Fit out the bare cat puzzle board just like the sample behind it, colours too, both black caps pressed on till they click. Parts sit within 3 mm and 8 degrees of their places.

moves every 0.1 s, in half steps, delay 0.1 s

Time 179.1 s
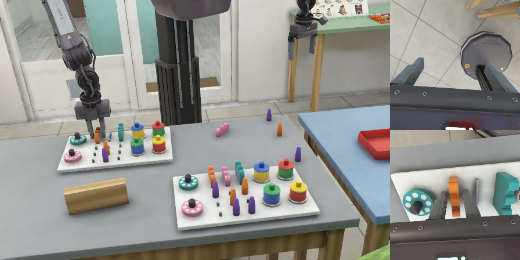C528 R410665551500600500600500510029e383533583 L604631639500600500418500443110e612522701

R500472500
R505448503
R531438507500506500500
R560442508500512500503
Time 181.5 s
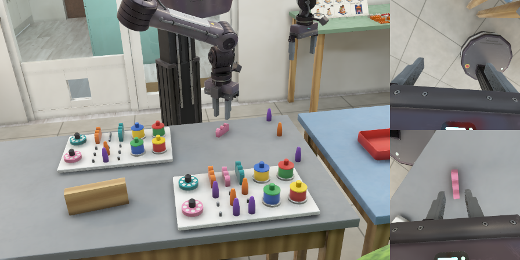C528 R519656559499600500580500440035e460554527 L605631639500600500418500443110e612521701

hold
R496498502500500500500
R499500502
hold
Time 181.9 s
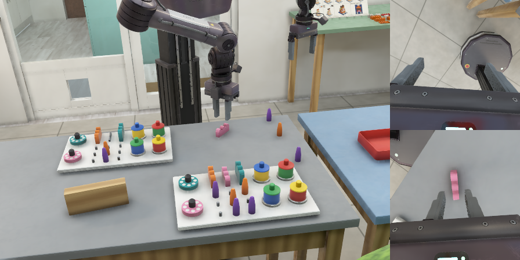C528 R519656559500600500580500440035e460555527 L604631639500600500418500443110e612521701

R499504502
R497526501
R496548500
R497556498
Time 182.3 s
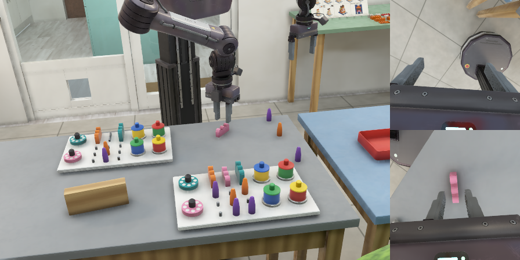C528 R519660559500600500580500440035e460556528 L604631639500600500418500443110e612521701

R496550500
R497528501
hold
R497500501
